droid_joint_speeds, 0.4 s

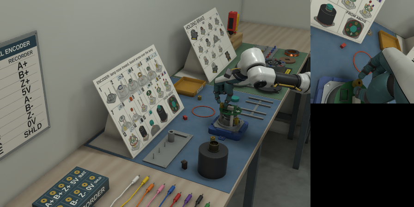R joints 29 7 78 -28 -92 65, 529 -381 115, 0 0 -100, 30 -95 0, 7, tips 14 32 124, 16 63 125, 6 45 63, -10 42 56, -22 42 50. Torso joints 453. Base. Camera 1256 756 797, -33 -82 -46, -93 37 0

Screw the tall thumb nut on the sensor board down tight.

[-0.37, 0.50, 0.60, 1.38, 0.53, -1.68, 0.90, 0.002, -0.004, 0.000, 0.000, 0.000, 0.000, 0.000, -0.003, 0.011, 0.000, -0.001, 0.008, 0.001, -0.004, 0.008, 0.000, 0.000, 0.000, 0.000]
